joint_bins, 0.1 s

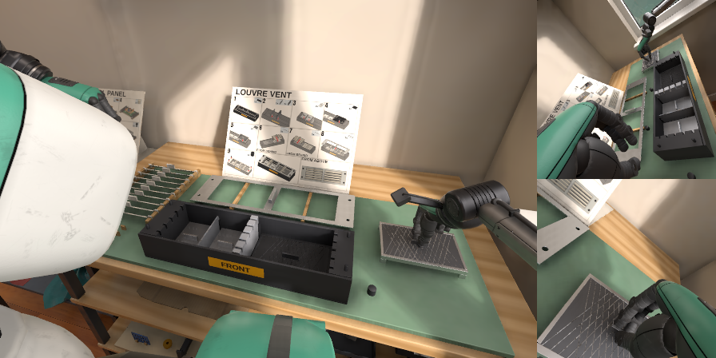R joints 94 92 -84 103 73 -51 26, 533 -483 48, 5 -1 -100, 99 -15 5, 0, tips 15 40 125, 24 54 126, 6 54 125, -10 40 63, -21 39 57. L joints 111 62 -70 91 127 -80 -39, 513 202 267, 5 -20 -98, -26 94 -20, 14, tips 15 -32 124, 24 -61 126, 7 -61 125, -10 -40 66, -21 -39 59. Torso joints 178. Base. Camera 24 -216 499, 84 12 -52, 14 -99 -1

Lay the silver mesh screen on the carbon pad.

128 128 129 128 128 127 128 0 128 128 128 128 128 128 128 128 128 128 128 128 128 128 128 128 128 128 128 128 128 128 37 128 128 128 128 128 128 128 128 128 128 128 128 128 128 128 128 128 128 128
